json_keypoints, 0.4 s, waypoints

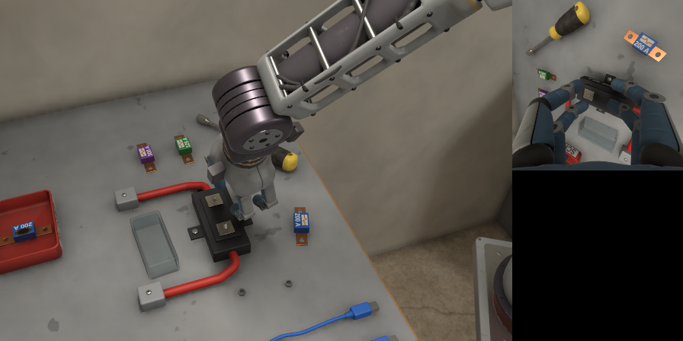R 803 -8 83, 17 -36 -92, -69 62 -37, 40, tips 18 -28 147, 18 28 147, -18 23 147, -18 -23 147. Base. Camera 643 572 715, 16 -69 -70, -97 -23 0
{"arm": {"points": [782.7, 35.0, 192.9, 824.2, -26.5, 93.9, 782.8, 10.5, 71.7], "thumb": [18.2, -28.1, 146.8], "index": [18.4, 27.7, 146.6], "middle": [-18.4, 22.6, 146.5], "ring": [-18.4, -22.6, 147.0]}, "base": [0.0, 0.0, 0.000]}

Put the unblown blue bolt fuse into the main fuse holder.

{"arm": {"points": [707.6, 24.7, 183.6, 752.5, -31.8, 83.2, 692.9, -37.2, 77.5], "thumb": [18.3, -27.3, 147.0], "index": [18.4, 28.0, 146.6], "middle": [-18.4, 22.7, 146.5], "ring": [-18.4, -22.5, 147.0]}, "base": [0.0, 0.2, 0.000]}
